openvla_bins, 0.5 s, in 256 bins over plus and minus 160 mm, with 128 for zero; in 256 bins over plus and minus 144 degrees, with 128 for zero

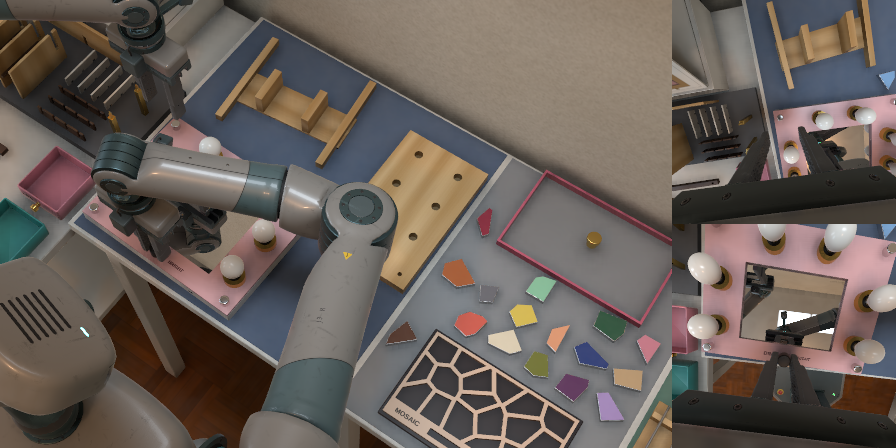R -292 38 1561, 2 47 88, 80 52 -29, 21. L -287 -205 1606, 1 47 88, 80 52 -29, 52. Base. Camera 2226, -2 -47 -88

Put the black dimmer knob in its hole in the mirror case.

128 131 134 128 128 128 23 128 128 128 128 128 128 105 128 128 128
